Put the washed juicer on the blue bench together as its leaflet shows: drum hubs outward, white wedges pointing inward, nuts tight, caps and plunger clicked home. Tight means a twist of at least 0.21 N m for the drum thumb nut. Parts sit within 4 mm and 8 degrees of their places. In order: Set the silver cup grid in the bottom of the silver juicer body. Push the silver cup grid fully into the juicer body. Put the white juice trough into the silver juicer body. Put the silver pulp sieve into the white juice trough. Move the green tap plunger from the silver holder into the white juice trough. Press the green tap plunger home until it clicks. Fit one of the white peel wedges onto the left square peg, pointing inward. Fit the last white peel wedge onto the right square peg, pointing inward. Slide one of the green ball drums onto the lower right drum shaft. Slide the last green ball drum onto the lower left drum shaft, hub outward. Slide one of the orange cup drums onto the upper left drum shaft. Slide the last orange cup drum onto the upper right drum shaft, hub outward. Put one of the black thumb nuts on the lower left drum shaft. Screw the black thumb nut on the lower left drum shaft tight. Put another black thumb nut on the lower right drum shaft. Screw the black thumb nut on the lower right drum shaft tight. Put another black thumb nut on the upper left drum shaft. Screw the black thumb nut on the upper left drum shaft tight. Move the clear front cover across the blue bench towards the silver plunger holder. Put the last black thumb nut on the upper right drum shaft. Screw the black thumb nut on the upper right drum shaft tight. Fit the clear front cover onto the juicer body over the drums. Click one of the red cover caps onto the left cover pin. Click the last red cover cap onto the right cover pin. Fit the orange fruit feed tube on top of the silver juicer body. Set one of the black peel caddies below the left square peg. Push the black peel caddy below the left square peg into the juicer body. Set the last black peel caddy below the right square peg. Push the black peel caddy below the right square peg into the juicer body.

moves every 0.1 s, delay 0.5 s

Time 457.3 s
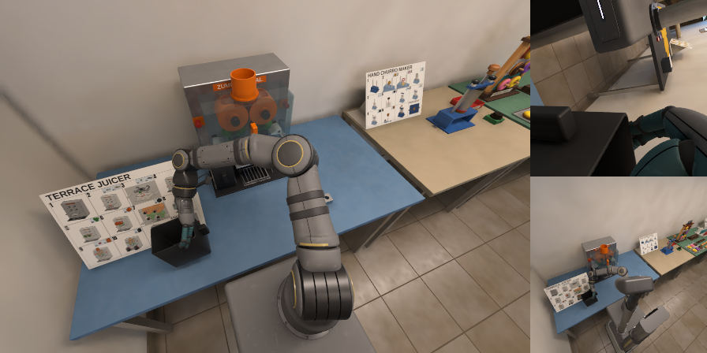C551 R439650318456588483535499406081t513487602i518592603m504587606e517584328

R570499539500523502500
R569501541500524503500
R567503542501524503500
R566505543501524502500e529503479
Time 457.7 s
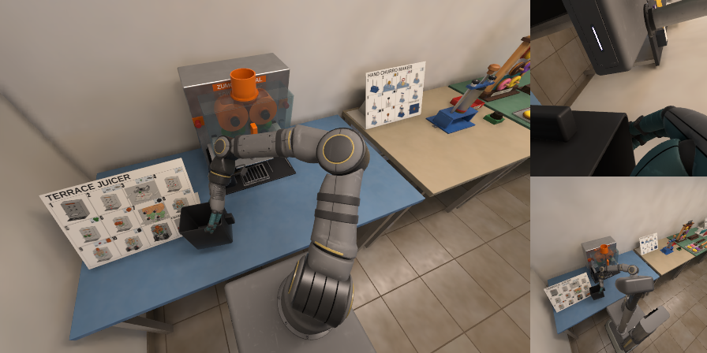C551 R461645329451587494512500401081t512487602i518592603m504587606e539575323

R565507544501524502500e524506483
R564508546501525502500e522510488
R562510548501525503500e520514493
R560511549501525503500
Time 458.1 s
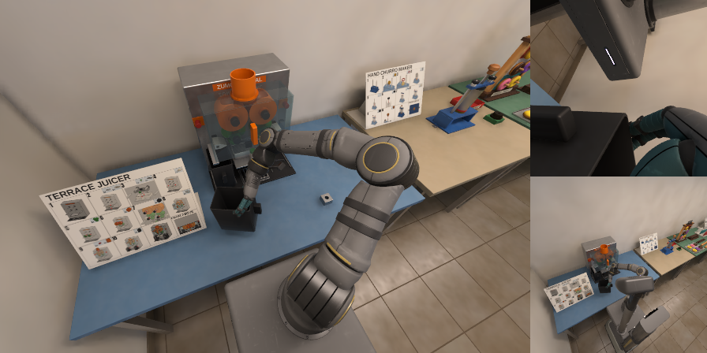C551 R483645342448585508485500401081t513487602i518592603m503587606e556572313

R558513550501525502500
R554514550501525502500
R548515549501524502500
R538515546501522502500t499528504i500480505
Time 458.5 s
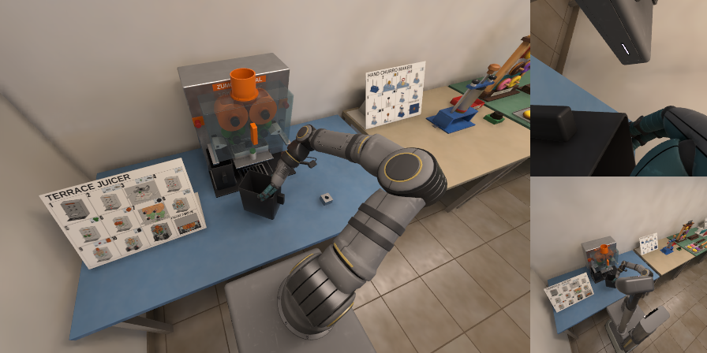C551 R504647358450584523458500409081t513487602i518592603m503587606e565574307

R529514541501519502500
R518512535501516502500
R509510528501514501500
R503506518
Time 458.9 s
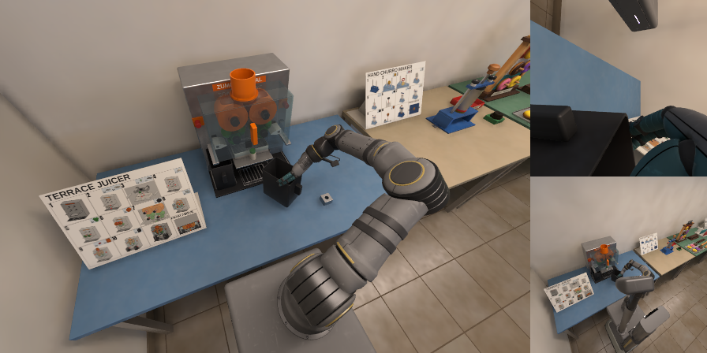C551 R523651375456582537434499425081t513487602i518592603m503587606e570581307

hold
hold
hold
hold
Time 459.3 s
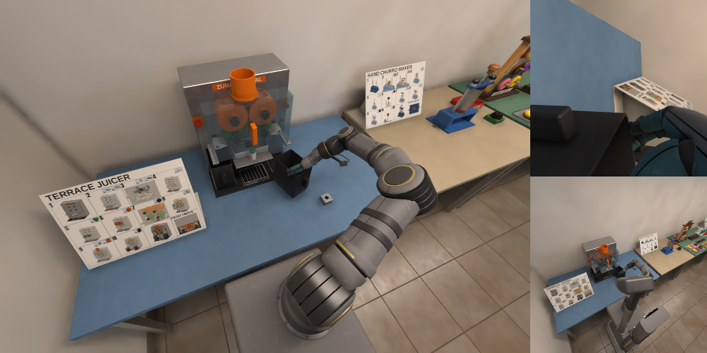C551 R533656388463581546420498440081t512487602i518592603m503587606e572589311

hold
R500499500
R499501503501501500500
R496505508501502499500
R494507514501502498500
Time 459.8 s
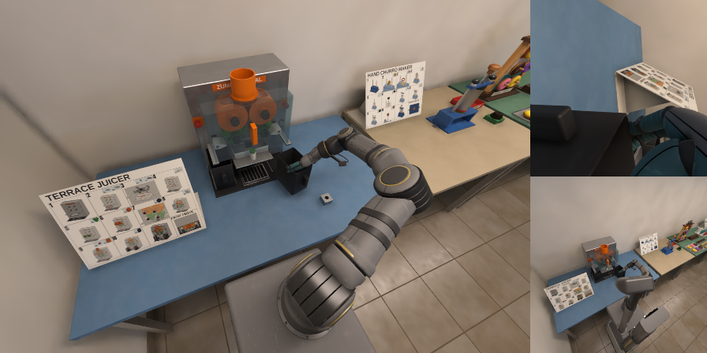C551 R533658391466581548417498445081t512487602i518592603m503587606e571591312

R492506518
R496503518
R504501515
R507500510500503500500
R502499506500507500500
R493499504501512500500
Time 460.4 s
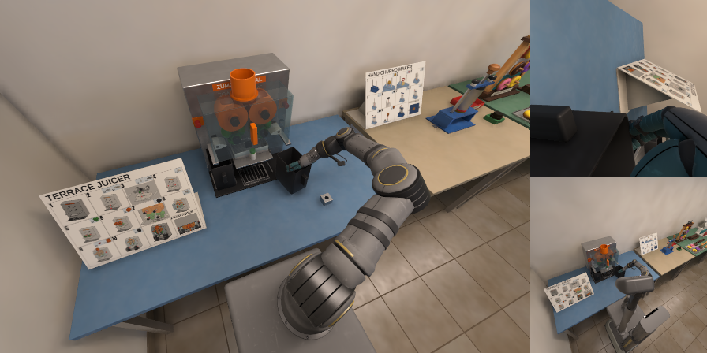C551 R532659394467581549416499446081t512487602i518592603m503587606e571592314

R488499504501515499500
R486499505501514499500
R487499508501510499500t498527504i501481505m500487501
R490499508501506499500
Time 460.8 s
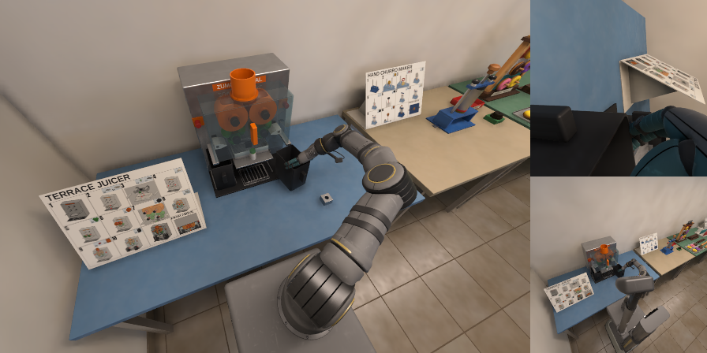C551 R533660399468581550415500447081t512487602i518592603m503587606e568595318

R494500506
R497500503
hold
hold
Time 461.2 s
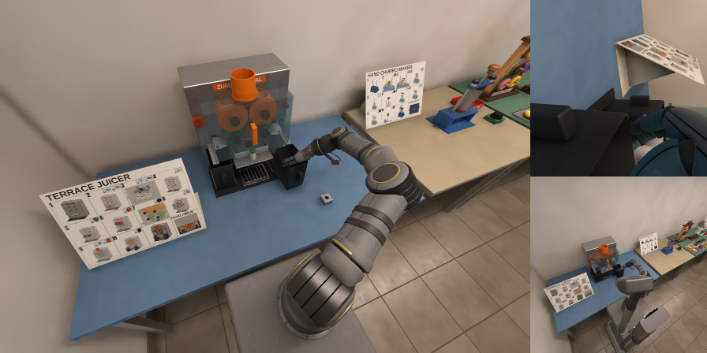C551 R530660400475581553409499459081t513488602i518592603m503587606e569592316

hold
R497500507501501500500
R494500513502501500500
R491500518502502500500
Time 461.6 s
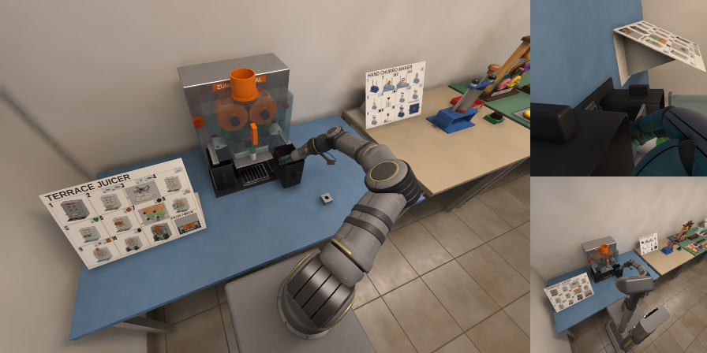C551 R527660402478581555407500463081t512487602i519592603m504587606e568591316

R490500520503502500500
R492501519t500527504m498487501
R493502516
hold
R498501505
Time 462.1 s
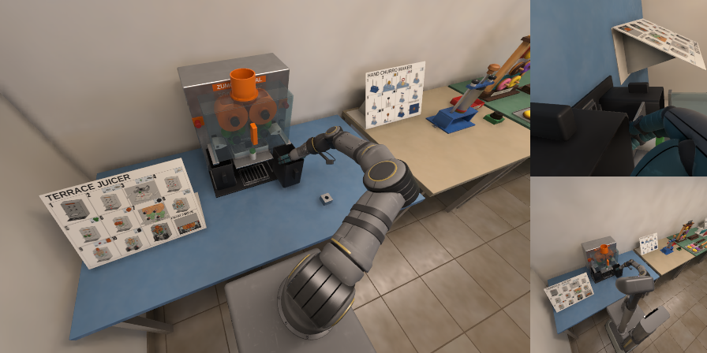C551 R526660404478580555407500464081t512487602i519592603m504587606e567592318

hold
hold
R500500501
hold
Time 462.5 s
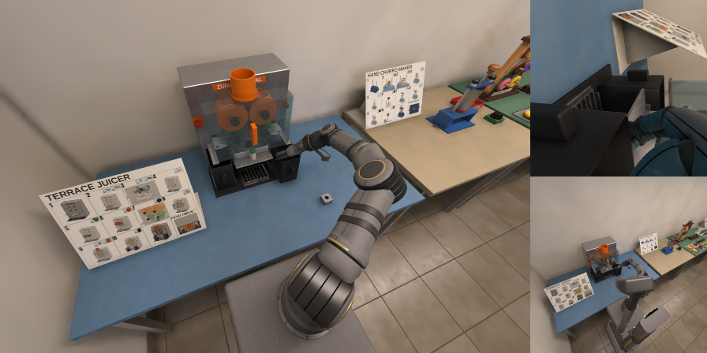C551 R523660410479579557406500465081t512487602i519592603m504587606e564595321

Rt500513503i500491503m499493500
Rt499500500i500499500m500500501
Rt500499500i500501500m500501500
R500500500t500499499i500501499m500501499
Rt500499500i500502499m500502498
Rt500499500i500502499m500503498
R502500493t501495497i500505496m500508495
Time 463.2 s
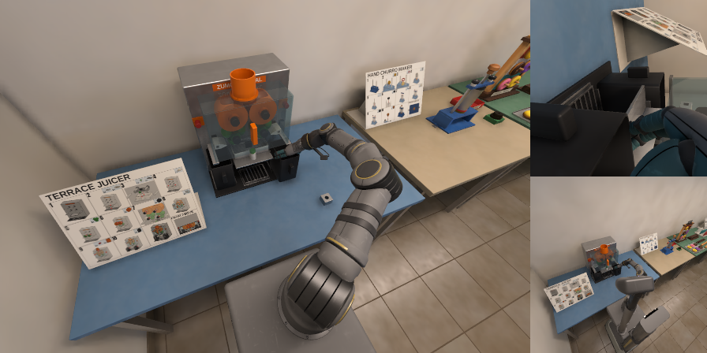C551 R523661411479579557406500465081t512487602i518593603m504588606e563596322

R507501482t501496497i500504497m500506497
R512502471t501498499i500501499m500503499
R517502462t500502500i500498501
R521503466t500503501i500497502
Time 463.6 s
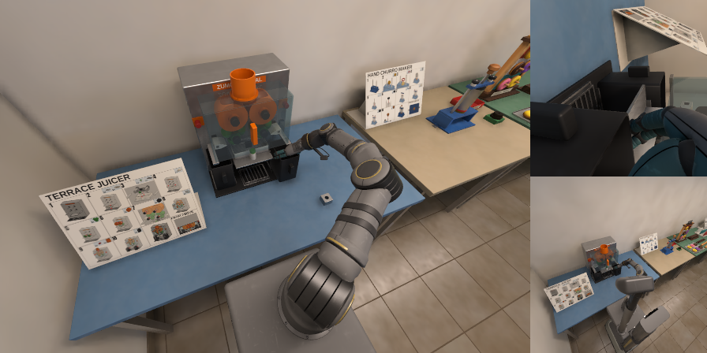C551 R523661411479579558406501465081t512484601i518595601m504590605e563596322

R527503480
R526504496
R521503509
R511502516
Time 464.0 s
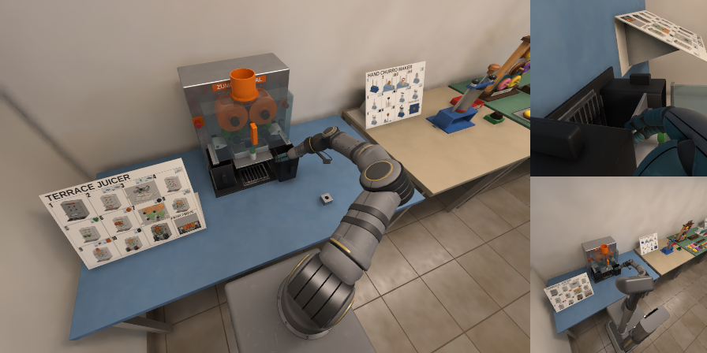C551 R526661405479579558406501465081t513480599i518598599m504596602e566593318

R502501521
R495501524
R492500526
R490500526
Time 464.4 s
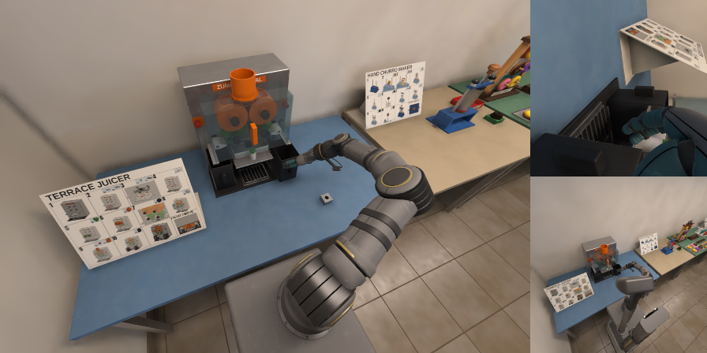C551 R534662399479579558406501465081t513483600i518596601m504596602e572591312

R490500526m499499499
R491500523
R493500518
R495500512m499500500
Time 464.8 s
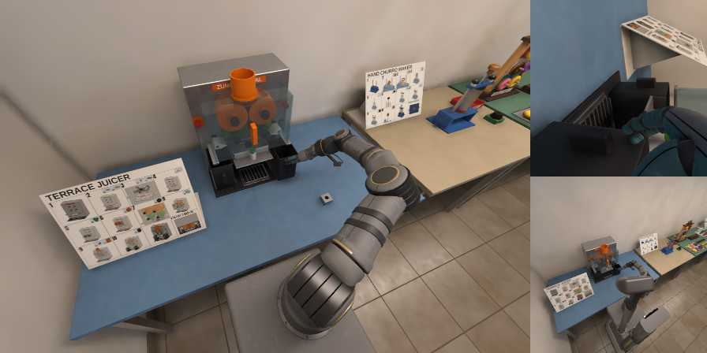C551 R535663406479579558406500465081t513483600i518596601m504596602e570595316

R497500507
R500499500
R503497492m499500501
R504496488
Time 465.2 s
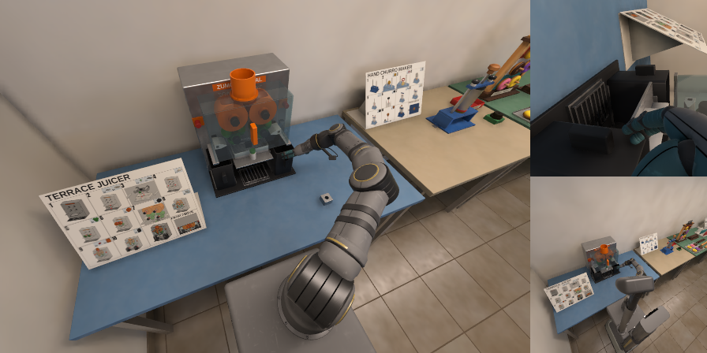C551 R532663414479579557406500465081t513483600i518596601m504595601e564600323

R503497490
Rm501500500
hold
hold
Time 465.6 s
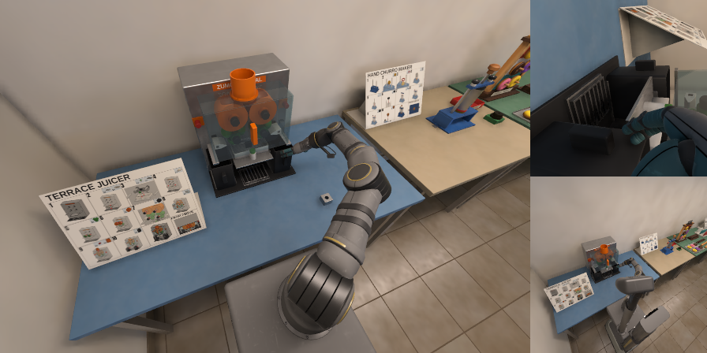C551 R531663415479579558406501465081t513483600i518596601m503595601e561602325

hold
R509490478t500501500i500499500
R517481456
R525472437
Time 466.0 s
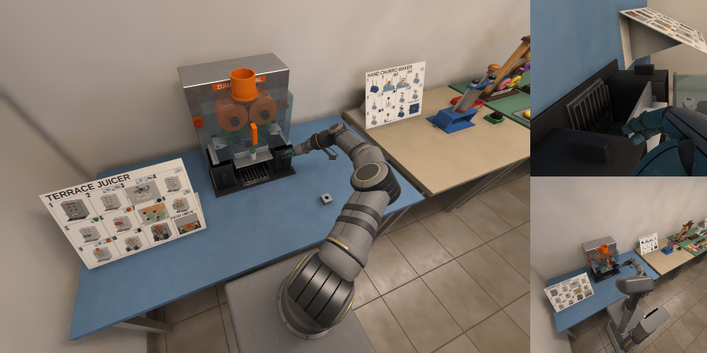C551 R532662413479579558406501465081t513483600i518596601m503595602e564599322

R525472433
R518480450
R509490472
hold
hold
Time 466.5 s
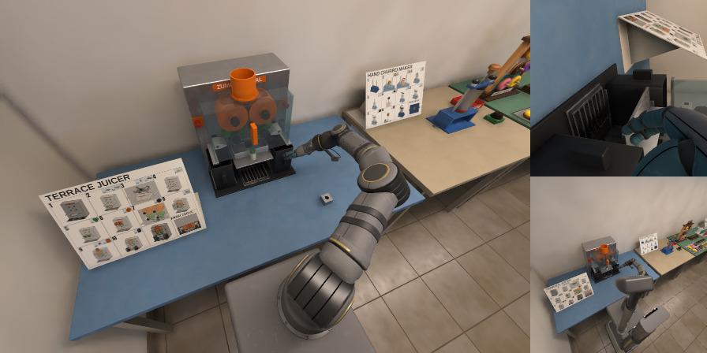C551 R534659407479579558406501465081t513484600i518595601m504596602e568595317

hold
R500499500
hold
hold
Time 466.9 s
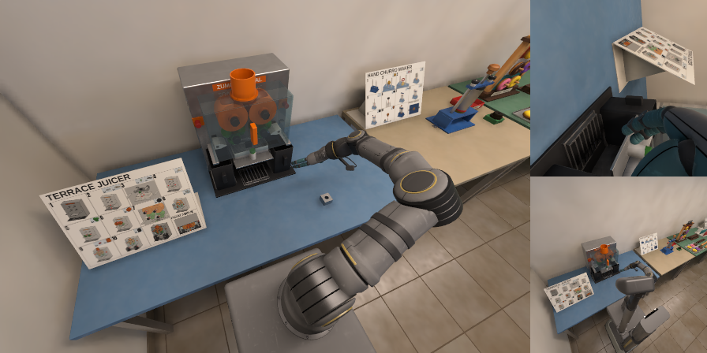C551 R541652390479578558406501466081t513484600i518595601m504596602e575583302

hold
hold
hold
hold
